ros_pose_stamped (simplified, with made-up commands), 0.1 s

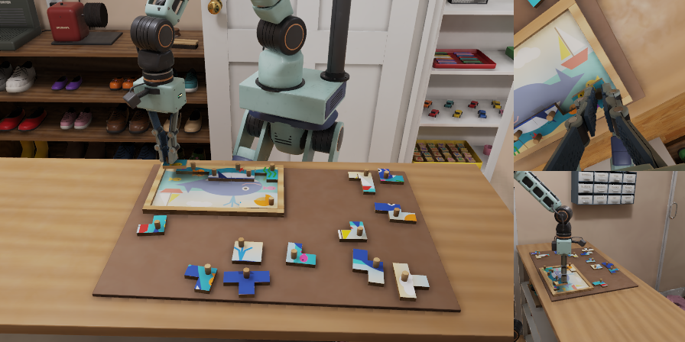R 483 -89 83, 0 0 -100, 13 -99 0, 10. Base. Camera 1217 507 618, -76 -37 -54, -44 90 0
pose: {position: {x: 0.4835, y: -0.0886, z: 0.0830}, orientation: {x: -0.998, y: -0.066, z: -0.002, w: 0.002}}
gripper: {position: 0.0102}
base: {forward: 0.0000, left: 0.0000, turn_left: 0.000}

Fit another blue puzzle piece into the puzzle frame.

pose: {position: {x: 0.4839, y: -0.0949, z: 0.0660}, orientation: {x: -0.999, y: -0.048, z: 0.000, w: -0.002}}
gripper: {position: 0.0004}
